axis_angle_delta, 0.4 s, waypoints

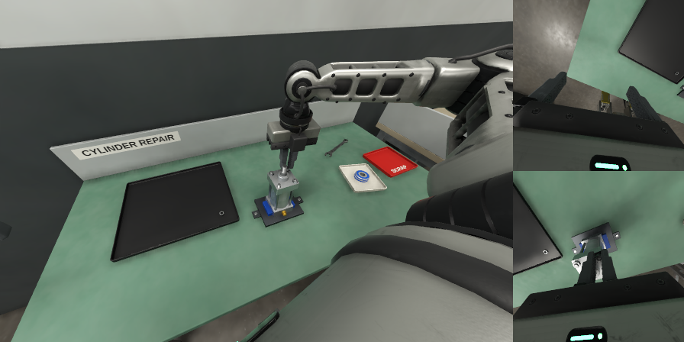R 353 -302 160, 0 0 -100, -35 -94 -1, 12. L 395 257 252, 0 0 -100, 0 -100 0, 110. Base. Head -33 45. Camera 108 -44 477, 59 -39 -71, -54 -84 0

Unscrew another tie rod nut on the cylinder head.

right position: 0.0 0.1 0.0; rotation: 0.00 0.00 1.00 16.2; gripper: 2.7
left position: 0.0 0.0 0.0
base: 0.0 0.0 0.0
head: 0.1 0.0
